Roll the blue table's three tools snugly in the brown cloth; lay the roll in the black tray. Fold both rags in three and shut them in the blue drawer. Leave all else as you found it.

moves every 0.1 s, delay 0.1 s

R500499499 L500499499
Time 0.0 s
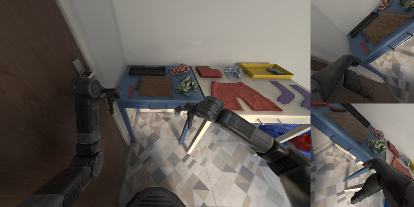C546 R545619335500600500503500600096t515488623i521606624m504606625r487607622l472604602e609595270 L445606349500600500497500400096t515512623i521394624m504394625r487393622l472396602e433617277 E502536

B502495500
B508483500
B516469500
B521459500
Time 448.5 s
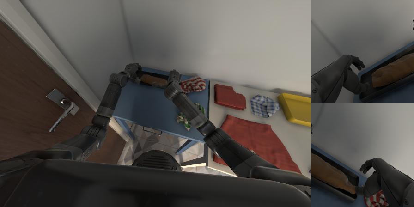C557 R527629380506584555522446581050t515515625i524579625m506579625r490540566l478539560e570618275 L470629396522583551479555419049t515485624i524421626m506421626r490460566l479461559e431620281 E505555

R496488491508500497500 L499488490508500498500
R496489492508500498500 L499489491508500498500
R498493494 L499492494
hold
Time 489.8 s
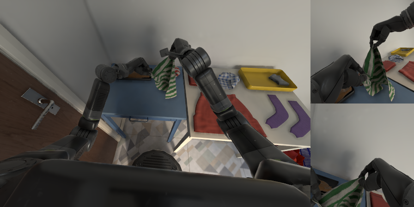C557 R520578371473579555514447584000t513541623i518550623m506545563r490543556l478541551e580603288 L493596362565574517465549420000t515462625i517448626m506455563r490457556l478458551e421618279 E505555

L495495500500499500500
R501499499500498500500 L495495499
R500499499 L496495499500499499500
R501499499500499501500 L496494500
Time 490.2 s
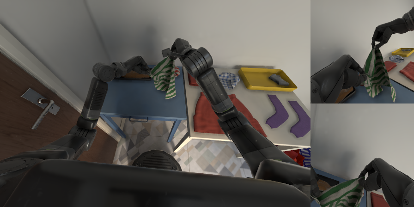C557 R520578371471579554513447584000t513541623i518550623m506545563r490543556l478541551e582603288 L491595362565574518466549420000t515462625i517448626m506455563r490457556l478458551e420617279 E505555

R501499499500499501500 L496495500
R501499499500498501500 L496495501
L497494502501499500500
R501499499500498501500 L498493502
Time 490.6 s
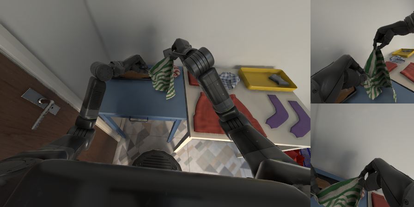C557 R521578371469579553512448584000t513541623i518550623m506545563r490543556l478541551e582603287 L489593362565573518466550420000t515462625i517448626m506455563r490457556l478458551e419617280 E505555

R501499499500498501500 L498494502500498500500
R501499498500498501500 L499494502
R501498498 L499494502500498501500
R501499498500498500500 L499494502
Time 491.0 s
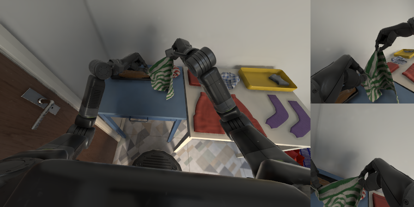C557 R521578371467579552510448585000t513541623i518550623m506545563r490543556l478541551e583603287 L488591364565573519468550419000t515462625i517448626m506455563r490457556l478458551e419616281 E505555

R501499499500498500500 L498494502
R501498499500498501500 L498494503500499500500
R501498499 L498494503
R501499499500498501500 L499493502501498500500
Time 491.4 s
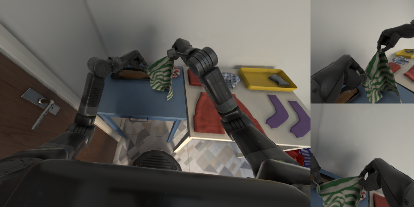C557 R521578370465579551508448585000t513541623i518550623m506545563r490543556l478541551e584603286 L487589365564574520469550419000t515462625i517448626m506455563r490457556l478458551e419615283 E505555

L499493502
R501499499499498501500 L499493502
R501499498499498501500 L498494502500499501500
R501498499500498501500 L498494502500498501500
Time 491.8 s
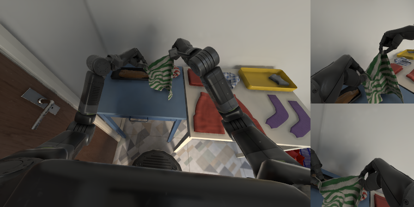C557 R521578370463578550507449586000t513541623i518550623m506545563r490543556l478541551e585603286 L487587366564574522470550419000t515462625i517448626m506455563r490457556l478458551e419614284 E505555

R501499499500498500500 L499494502
R501499499500498500500 L499494502500499500500
R501499499500498501500 L499494502500499500500
L498494502
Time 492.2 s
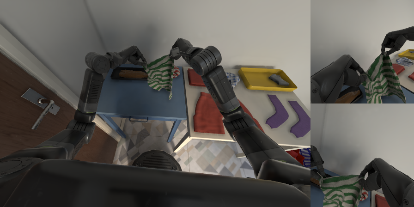C557 R521578370462579549505449586000t513541623i518550623m506545563r490543556l478541551e586602286 L486585368563574523471550418000t515462625i517448626m506455563r490457556l478458551e419613286 E505555

R501498498500498501500 L498493502500499500500
R501498498 L498493502500498501500e504498504
R501498499500498501500 L499494503
L499494502
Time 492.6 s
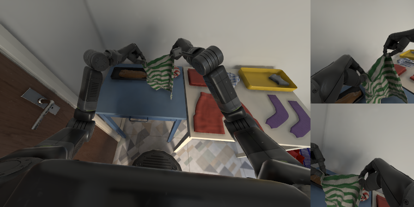C557 R521578370460578548503449586000t513541623i518550623m506545563r490543556l478541551e587602285 L485583369562574524472550418000t515462625i517448626m506455563r490457556l478458551e420612287 E505555

R501500499499498501500 L499494502501499500500
L498493502
R501499498500498500500 L499493502500498500500
R501498499500498500500 L498494502
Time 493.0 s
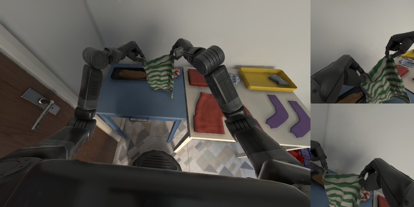C557 R521578370457578546502450587000t513541623i518550623m506545563r490543556l478541551e588602285 L485581370562575526473550418000t515462625i517448626m506455563r490457556l478458551e420611288 E505555

R501498499500498501500 L499494502
R501499499 L498494503501499500500
R501500499500499501500
hold
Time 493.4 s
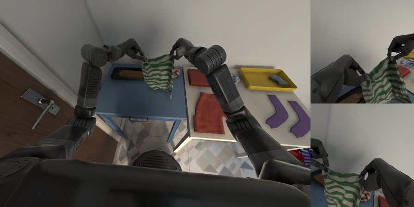C557 R521578370456578545500450587000t513541623i518550623m506545563r490543556l478541551e589602285 L484579372561575526475550417000t515462625i517448626m506455563r490457556l478458551e420610290 E505555

hold
hold
hold
hold
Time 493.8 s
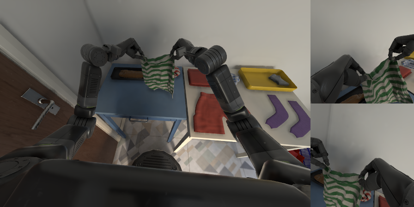C557 R522578370455578544500450587000t513541623i518550623m506545563r490543556l478541551e589602285 L484579372561575527475550417000t515462625i517448626m506455563r490457556l478458551e420610290 E505555

hold
hold
hold
hold
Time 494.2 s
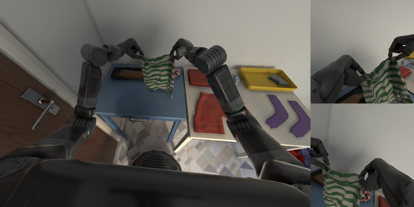C557 R522578370455578544500450587000t513541623i518550623m506545563r490543556l478541551e589602285 L484579372561575527475550417000t515462625i517448626m506455563r490457556l478458551e420610290 E505555

hold
hold
hold
hold
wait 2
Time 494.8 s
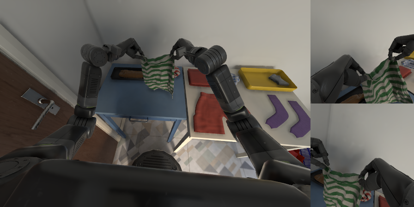C557 R522578370455578544500450587000t513541623i518550623m506545563r490543556l478541551e589602285 L484579372561575527475550417000t515462625i517448626m506455563r490457556l478458551e420610290 E505555

L500498499
R501499498 L499498499500499501500
R502499498
R503499498 L498499499500499500500
L498499499500499500500
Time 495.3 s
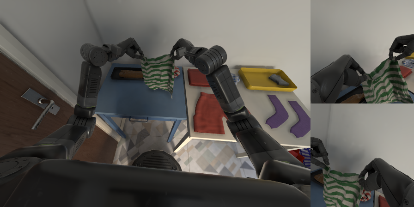C557 R522578370455578544500450587000t513541623i518550623m506545563r490543556l478541551e589602284 L483579372560575527475550417000t515462625i517448626m506455563r490457556l478458551e420610290 E505555

R502499499 L497499499
R502499499 L498498499500499500500
R503499499 L497499499500498500500
R503499498 L498499499
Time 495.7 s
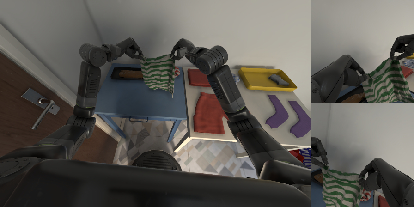C557 R523578370455578544500450587000t513541623i518550623m506545563r490543556l478541551e590602284 L482579372560575528476550417000t515462625i517448626m506455563r490457556l478458551e420610290 E505555

L498499499
R502499498 L498498499500499500500
R502499499 L497498499
R503499499 L497498499500499500500
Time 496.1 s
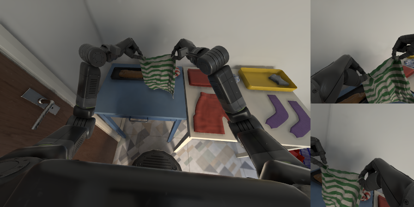C557 R523578369455578544500450587000t513541623i518550623m506545563r490543556l478541551e590602284 L481579372559575529478550416000t515462625i517448626m506455563r490457556l478458551e420610290 E505555

L497498499500499500500
R503499498
L498499499500499501500
R502499498 L498499499500498501500
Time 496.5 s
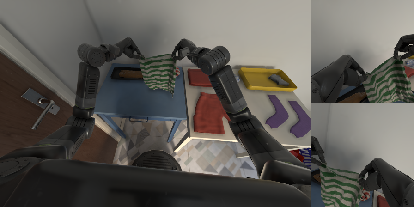C557 R524578369455578544500450587000t513541623i518550623m506545563r490543556l478541551e591602283 L480579372559575530479550416000t515462625i517448626m506455563r490457556l478458551e419610289 E505555

R502499498 L497498499
L497498499
R502498499 L497498499500499500500
R502499499 L498499499
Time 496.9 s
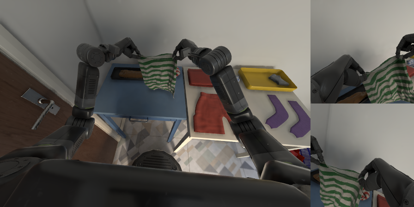C557 R525578369455578545500450587000t513541623i518550623m506545563r490543556l478541551e592602283 L479578372558576531480550415000t515462625i517448626m506455563r490457556l478458551e419610289 E505555

hold
hold
hold
hold
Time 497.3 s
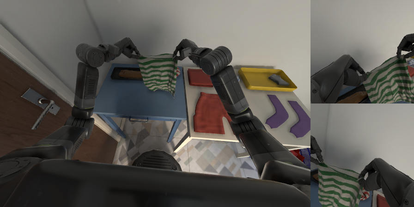C557 R526578369455578544500450587000t513541623i518550623m506545563r490543556l478541551e592602283 L479578372558576531481549415000t515462625i517448626m506455563r490457556l478458551e419610289 E505555

hold
R501498498
hold
hold
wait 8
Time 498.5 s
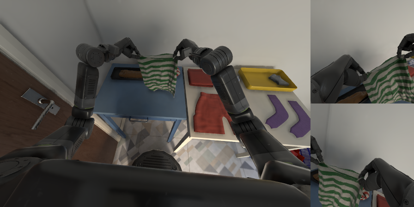C557 R526578369455578544500450587000t513541623i518550623m506545563r490543556l478541551e592602283 L479579372558576531481549415000t515462625i517448626m506455563r490457556l478458551e419610289 E505555

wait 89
Le511505500
Le524509500
Le534512500
Le538511501
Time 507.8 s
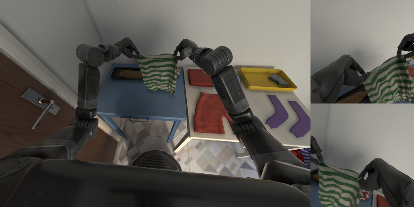C557 R526578369455578544500450587000t513541623i518550623m506545563r490543556l478541551e592602283 L479578372558575531481550415000t515462625i517448626m506455563r490457556l478458551e423612289 E505555

L500499499e539509501
Le533506501
hold
hold
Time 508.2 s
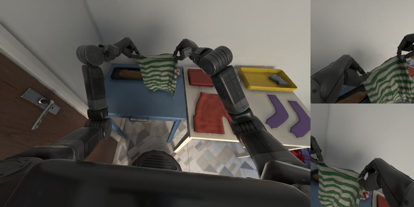C557 R526578369455578544500450587000t513541623i518550623m506545563r490543556l478541551e592602283 L479578372558575531481550415000t515462625i517448626m506455563r490457556l478458551e437615289 E505555

hold
hold
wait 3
L500499499
hold
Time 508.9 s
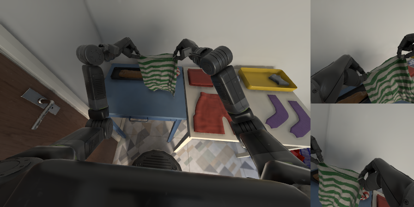C557 R526578369455578544500450587000t513541623i518550623m506545563r490543556l478541551e592602283 L479578372558576531481549415000t515462625i517448626m506455563r490457556l478458551e438615289 E505555

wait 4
R495499496501497497500 L495498496501498501500
R490498493503494495500 L490498493502497502500e487501495
R487498491504492494500 L487498491502497503500e480501494
R486498491504491494500 L487498491502497503500e479500494
R486498492503491494500 L488498491501497504500
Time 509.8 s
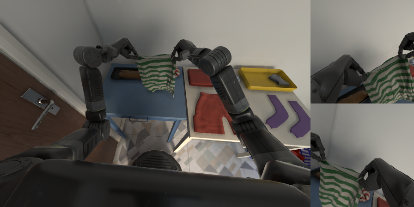C557 R523578367456578544493448585000t513541623i518550623m506545563r490543556l478541551e592601283 L476578371555576534482550416000t515462625i517448626m506455563r490457556l478458551e434616288 E505555

R487498492503492494500 L488499491501497504500
R488498492503492494500 L488498491502498504500
R487498492504492495500 L488498491502497503500
R487497492504492495500 L488498491502497503500
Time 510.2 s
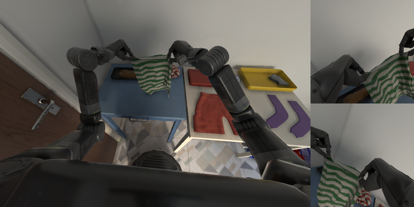C557 R518578364458580542478446581000t513541623i518550623m506545563r490543556l478541551e593599284 L471578368550578538483551416000t515462625i517448626m506455563r490457556l478458551e429616286 E505555

R487498491504492494500 L488499491502497503500
R487498491503491494500 L487498491502497504500
R487498491503491494500 L487498491502497504500
R487498492503491495500 L488498492501497503500
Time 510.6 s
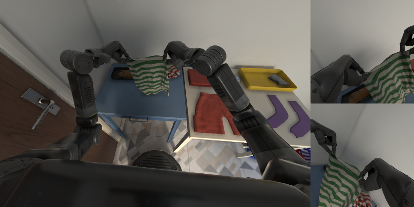C557 R512578361460582542465444575000t512541623i518550623m506545563r490543556l478541551e594597286 L466578365545579542484553417000t515462625i517448626m506455563r490457556l478458551e426617283 E505555

R487499492504492495500 L489498492502497503500
R487499492504492494500 L488498491502497503500
R487498491504492494500 L488498491502498504500
R487497491504492494500 L488498491502497504500
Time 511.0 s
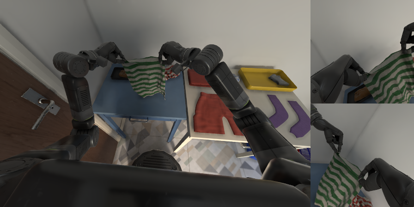C557 R507578359462583541452444568000t512541623i518550623m506545563r490543556l478541551e594595288 L461578362539580545485554417000t515462625i517448626m506455563r490457556l478458551e423618281 E505555

R487498491503491495500 L488498491502497504500
R487498491503491495500 L488498491502497503500
R488499491503492494500 L488498491501497503500
R488499492504492494500 L488498491501497503500
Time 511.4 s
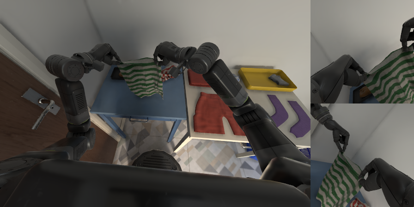C557 R502577356463584541441445559000t511542622i518550623m506545563r490543556l478541551e593592290 L455577359534581549485556418000t515462625i517448626m506455563r490457556l478458551e419618278 E505555

R487498492504492494500 L488498491502497504500
R487498492503492495500 L489499491502497504500
R487498491503492494500 L489499492502497503500
R488499491503491494500 L489498491502497503500
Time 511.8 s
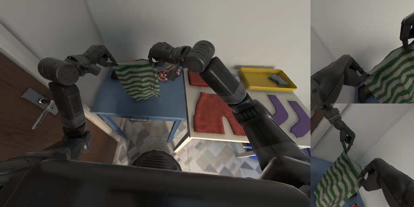C557 R497577353466584541430448549000t511542622i518550623m506545563r490543556l478541551e591589293 L450577356528581552486557419000t515462625i517448626m506455563r490457556l478458551e417619275 E505555

R488498491504491494500 L488498491502497503500
R488498492504492495500 L488498491502497504500
R488498492504493495500 L489498492
R492498494502495497500 L494498495501498502500
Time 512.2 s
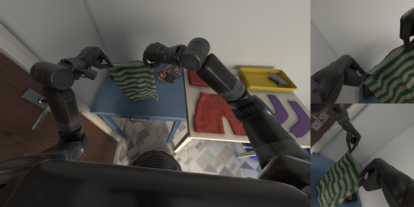C557 R492577350468585541421452538000t511542622i518550623m506545563r490543556l478541551e590586296 L445577353522581555487558420000t515462625i517448626m506455563r490457556l478458551e414619272 E505555

hold
L501499499
hold
hold
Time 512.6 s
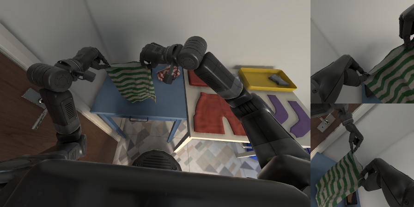C557 R490577349468585541418453534000t511542622i518550623m506545563r490543556l478541551e589585297 L444577352520580556487559420000t515462625i517448626m506455563r490457556l478458551e413619271 E505555

R501499499
hold
hold
hold
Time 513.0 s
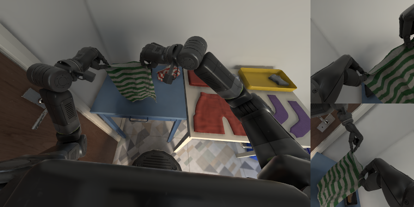C557 R490577349468585541418453534000t511542622i518550623m506545563r490543556l478541551e589585297 L443577352520580556487559420000t515462625i517448626m506455563r490457556l478458551e413619270 E505555

hold
hold
hold
hold
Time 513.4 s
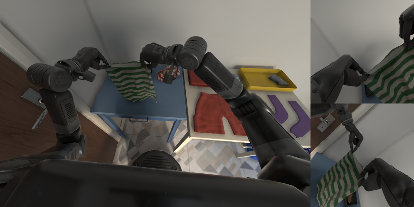C557 R490577349468585541418453534000t511542622i518550623m506545563r490543556l478541551e589585297 L443577352520580556487559420000t515462625i517448626m506455563r490457556l478458551e413619270 E505555

hold
hold
hold
hold
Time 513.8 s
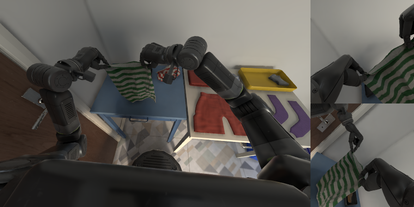C557 R490577349468585541418453534000t511542622i518550623m506545563r490543556l478541551e589585297 L443577352520580556487559420000t515462625i517448626m506455563r490457556l478458551e413619270 E505555

hold
hold
hold
hold
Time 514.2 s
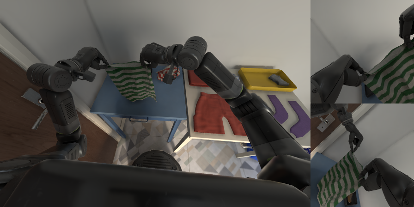C557 R490577349468585541418453534000t511542622i518550623m506545563r490543556l478541551e589585297 L443577352520580556487559420000t515462625i517448626m506455563r490457556l478458551e413619270 E505555

Le506502502
Le516506505
Re502496501 Le525508507
Le525506507
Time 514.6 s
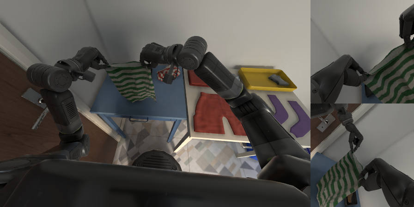C557 R490577349468585541418453534000t511542622i518550623m506545563r490543556l478541551e589585297 L443577352520580556487559420000t515462625i517448626m506455563r490457556l478458551e415620271 E505555

hold
hold
L500499499
hold
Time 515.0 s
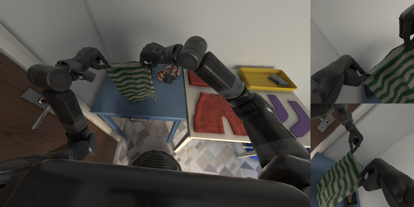C557 R490577349468585541418453534000t511542622i518550623m506545563r490543556l478541551e589584297 L443577352520580556487559420000t515462625i517448626m506455563r490457556l478458551e422622273 E505555

hold
hold
hold
hold
hold
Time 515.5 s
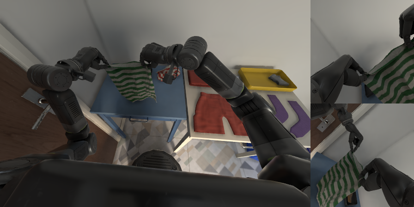C557 R490577349468585541418453534000t511542622i518550623m506545563r490543556l478541551e589584297 L443577352520580556487559420000t515462625i517448626m506455563r490457556l478458551e422622273 E505555

hold
hold
hold
R502496508 L502496508
R503493517 L502493517
